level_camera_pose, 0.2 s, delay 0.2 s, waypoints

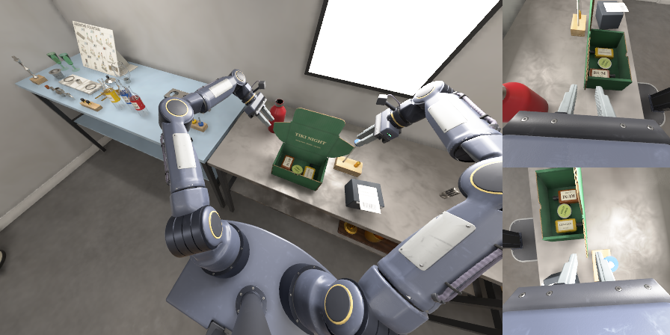R 426 492 442, -35 92 16, 43 0 90, 31. L 84 539 599, 67 67 -31, -42 0 -91, 31. Base. Head 25 57. Camera 733, 0 84 54, 100 0 0
R606623360465592516543500590031 L521635400567567469458500409031 B500500500 E500500

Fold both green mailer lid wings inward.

R604627362466593516543500590031 L524638398567567469458500409031 B500501500
